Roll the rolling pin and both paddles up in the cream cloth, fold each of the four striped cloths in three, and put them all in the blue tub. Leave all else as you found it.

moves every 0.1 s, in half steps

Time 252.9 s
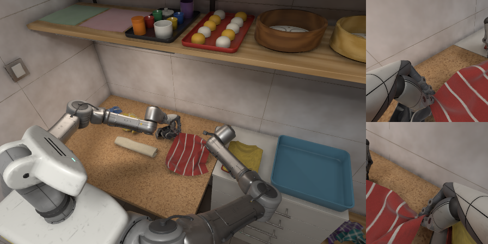C545 R530737452476597508531500595000t517541635i526551635m504548634r489547560e554680336 L481737474521597487447501415000t517459634i526448635m508448635r489453560e375660434

Rt502519493 Lt502481493
Rt502519493 Lt502481493
Rt502519493 Lt502481493
Rt502519493 Lt502481493
Rt502519493 L496498498t502481493
Rt502519493 Lt502481493
Rt502519493 Lt502481493
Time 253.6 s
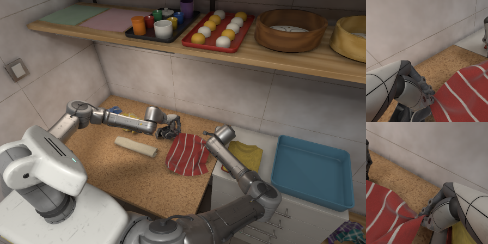C545 R530737452476597508531500595000t517541635i526551635m504548634r489547560e554680336 L480737474521597488447501415000t517459634i526448635m508448635r489453560e374660433

Rt502519493 Lt502481493
Rt502519493 Lt502481493
Rt502519493 Lt502481493
R498496497t502519493 L498496497t502481493
R495488491t502519493 L495490491t502481493
R493478483502500499500t502519493 L491480484t502481493
R488470475503498498500t502519493 L489470476501498497500t502481493
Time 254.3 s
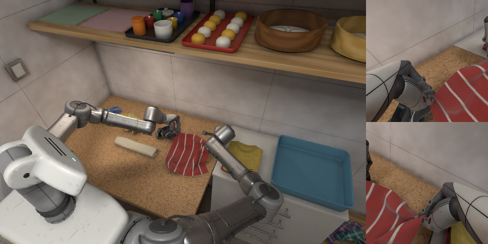C545 R529734450477597509531499595000t517541635i526551635m504548634r489547560e555680335 L479734472522597488447501415000t517459634i526448635m508448635r489453560e373659434

R485464469506500499500t502519493 L486462471502498496500t502481493
R482458469506500499500t502519493 L486458467503500498500t502481493
R481458467506500499500t502519493 L483456466503500498500t502481493
R481458467t502519493 L485454465505500497500t502481493
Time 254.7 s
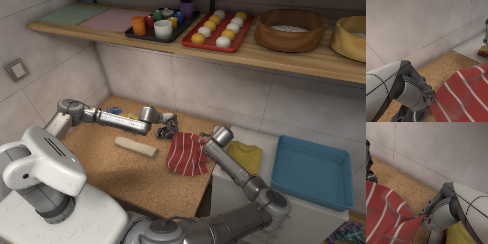C545 R526726443478597513531494595000t517541635i526551635m504548634r489547560e558679329 L477726466524597491448505415000t517459634i526448635m508448635r489453560e366657434

R481460467503498498500t502519493 L483454466505500497500t502481493e476478502
R480460468503498498500t502519493 L483452466503500498500t502481493
R481462467504500500500t502519493 L484452468503500498500t502481493
R482464469504500500500t502519493 L486452467505502497500t502481493
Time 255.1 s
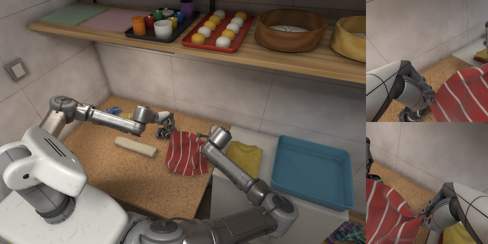C545 R522718437479596516530491595000t517541635i526551635m504548634r489547560e561677324 L474716460526596494449509415000t517459634i526449635m508448635r489453560e360652434

R481466470505498502500t502519493 L486452467505502497500t502481493
R481464470505498504500t502519493 L486450467505500497500t502481493
R480464468506498506500t502519493 L485450465506500499500t502481493
R480464468507498508500t502519493e512488477 L485450465508502498500t502481493e484474500
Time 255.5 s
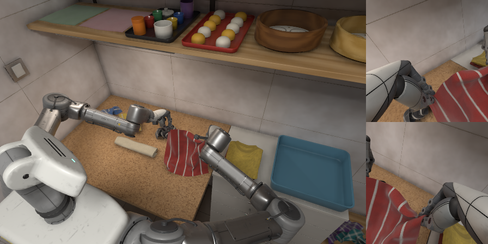C545 R518711431476595520530487595000t517541635i526551635m504548634r489547560e564676318 L471706453528596499448514416000t517459634i526449635m508448635r489453560e355649434

R480466468508498509500t502519493 L486448464508502498500t502481493
R481464470509498511500t502519493 L485448465508502498500t502481493
R479468471509496516500t502519493 L486448464510502497500t502481493
R479472471510496517500t502519493 L486448467510500497500t502481493
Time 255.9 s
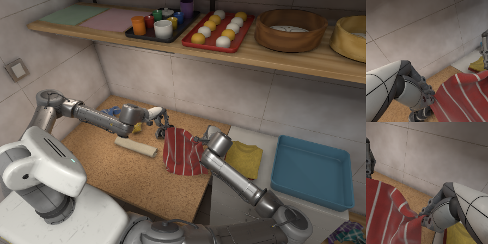C545 R514704425467591526529484594000t517541635i526551635m504548634r489547560e566675312 L468695446530595505448521417000t517459635i526449635m508449635r489453560e351644433

R478474473510498517500t502519493 L488450467508500498500t502481493
R480478477510498517500t502519493 L489452472508502498500t502481493e492472498
R480482481510498517500t502519493 L491452475508502498500t502481493
R481488483511500519500t502519493 L493452479508502498500t502481493
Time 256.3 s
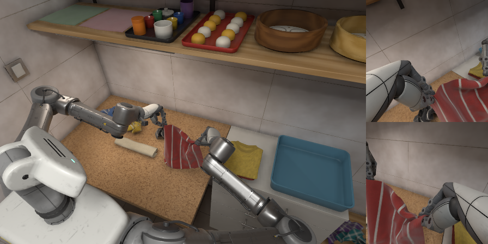C545 R510700422458585531530481594000t517541635i526551635m504548634r489547560e567678305 L466687442532594510448526419000t517459635i526449635m508449635r489453560e349639433

R480494486509500520500t502519493 L495454480508502498500t502481493
R480498489507502521500t502519493 L496456481508500498500t502481493
R479502491507502521500t502519493 L497456483508500498500t502481493
R475504493508506523500t502519493 L500458484509500500500t502481493
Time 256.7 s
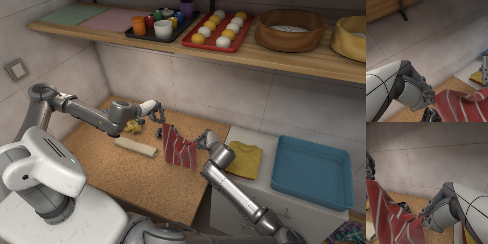C545 R505700420445575537535480592000t517541635i526551635m504548634r489547560e564685300 L466676438533593516448532421000t517459635i526449635m508449635r489453560e349635433

R472504495509508525500t502519493 L501458486509502500500t502481493e509470500
R470506496508510526500t502519493 L505460484507502501500t502481493e510470501
R469508497507510528500t502519493 L505460484507500501500t502481493
R468510500506512531500t502519493 L506460485507500501500t502481493
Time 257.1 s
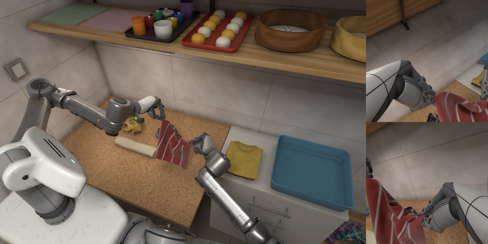C545 R499700419436563543543483589000t517541635i526551635m504548634r489547560e557698297 L467669436533592520448536423000t517460635i526449635m508449635r489453560e351630433

R467512503507516533500t502519493 L507460484509500500500t502481493
R464514502505518534500t502519493 L508462486509502500500t502481493
R465516504505518534500t502519493 L508464486507500501500t502481493
R466518505506516531500t502519493 L509466488506500499500t502481493
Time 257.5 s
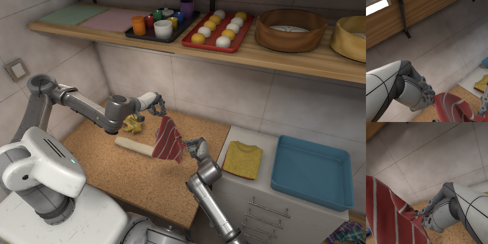C545 R492703421428542555558493581000t517541635i526551635m504548634r489547560e541715295 L469661433533591526447541425000t517460635i526449635m508449635r489453560e354625433

R469520506505514529500t502519493 L510470490506500499500t502481493
R473518506504512523500t502519493 L508478493t502481493
R481512504503508517500t502519493e448530497 L504484495503500501500t502481493
R489506501501504511500t502519493e477512499 L501492497503500501500t502481493
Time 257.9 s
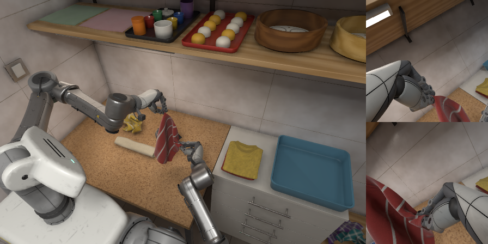C545 R487706422427531561564500577000t517541635i526551635m504548634r489547560e526726293 L470657432534590528447543427000t517460635i526449635m508449635r489453560e357623433

Rt502519493 L501496497t502481493
Rt502519493 Lt502481493
Rt502519493 Lt502481493
Rt502519493 Lt502481493
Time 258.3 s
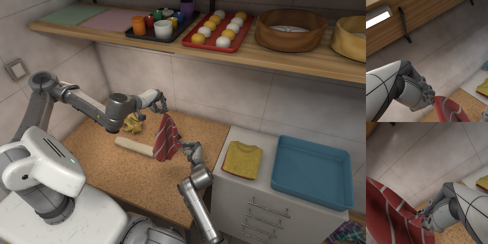C545 R487706423426529561564501577000t517541635i526551635m504548634r489547560e525727293 L471657432533590529447543427000t517460635i526449635m508449635r489453560e358623433

Rt502519493 Lt502481493
Rt502519493 Lt502481493
Rt502519493 Lt502481493
Rt501511495i498499499m502501498r500499502 Lt502481493
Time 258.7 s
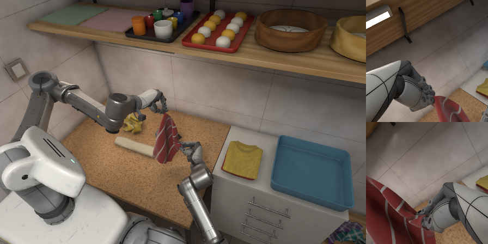C545 R487706423426529561564501577000t517541635i526551635m504548634r489547560e525727293 L471657432533590529447543427000t517460635i526449635m508449635r489453560e358623433

Rt499496499i501513502m501515501r500499505 Lt502481493
Rt497484499i501524501m501526502r500496508 Lt502481493
Rt497480500i500520499m501522501r500497507 Lt502481493
Rt498485500i499517499m501518500r500499506 Lt502481493
